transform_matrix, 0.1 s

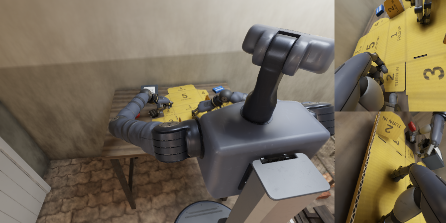R 529 -42 15, 21 -4 -98, 23 97 1, 90, tips 9 -5 124, 20 102 124, 6 98 125, -10 41 64, -22 40 58. L 618 178 20, 4 -6 -100, -48 87 -7, 29, tips 16 -16 107, 16 -77 107, 6 -44 74, -10 -40 66, -21 -39 60. Base. Camera -278 274 873, 72 -9 -69, -16 -99 -4
right matrix: -0.949 0.231 0.214 0.529 0.228 0.973 -0.037 -0.042 -0.217 0.014 -0.976 0.015; gripper: 0.090; thumb: 0.009 -0.005 0.124; index: 0.020 0.102 0.124; middle: 0.006 0.098 0.125; ring: -0.010 0.041 0.064; little: -0.022 0.040 0.058
left matrix: -0.876 -0.481 0.037 0.618 -0.482 0.874 -0.063 0.178 -0.002 -0.073 -0.997 0.020; gripper: 0.029; thumb: 0.016 -0.016 0.107; index: 0.016 -0.077 0.107; middle: 0.006 -0.044 0.074; ring: -0.010 -0.040 0.066; little: -0.021 -0.039 0.060
base: 0.000 0.000 0.000

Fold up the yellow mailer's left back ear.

right matrix: -0.956 0.223 0.190 0.525 0.217 0.975 -0.051 -0.047 -0.196 -0.008 -0.980 -0.006; gripper: 0.088; thumb: 0.015 -0.004 0.125; index: 0.024 0.098 0.126; middle: 0.006 0.099 0.125; ring: -0.010 0.040 0.064; little: -0.021 0.040 0.058
left matrix: -0.798 -0.601 0.045 0.631 -0.603 0.796 -0.058 0.177 -0.001 -0.073 -0.997 0.017; thumb: 0.015 -0.016 0.107; index: 0.015 -0.077 0.107; middle: 0.006 -0.043 0.074; ring: -0.010 -0.040 0.065
